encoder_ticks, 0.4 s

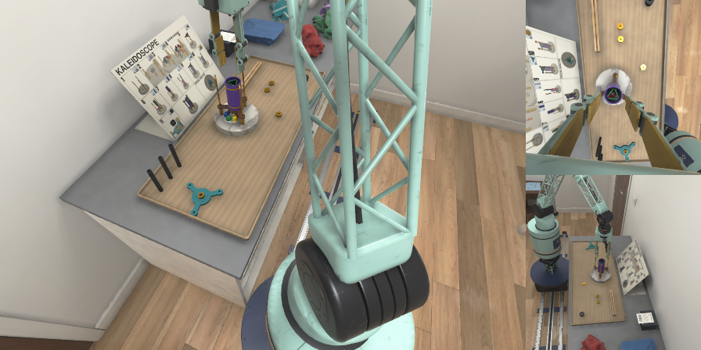R joints 18 28 105 0 47 53, 716 -220 261, 0 0 -100, -94 -34 0, 64. Torso joints 79. Base. Camera 38 166 718, 46 -35 -82, -61 -79 0
2250,2361,3240,2048,2588,2647,64,79,0,0,2048

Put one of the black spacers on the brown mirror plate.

2251,2360,3241,2048,2587,2645,64,79,-27,48,2048
